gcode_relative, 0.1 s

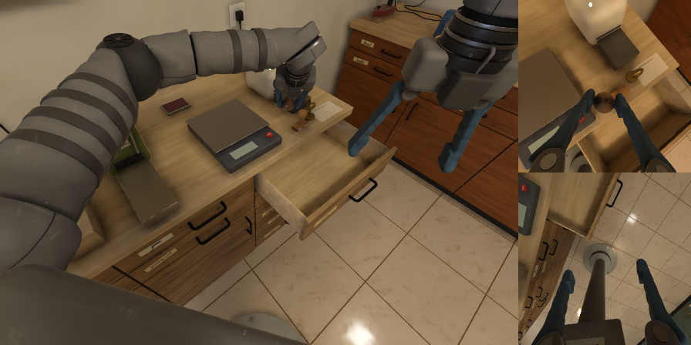R 392 -138 1153, 0 0 -100, 0 -100 0, 124. L 728 78 992, 48 11 -87, 17 -98 -2, 40. Camera 94 18 1421, 61 15 -78, 24 -97 0

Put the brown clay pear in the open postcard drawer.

T2 G91 G1 X-8.4 Y-22.8 Z-10.4 A-0.4 B0.5 C-1.9 S1.4
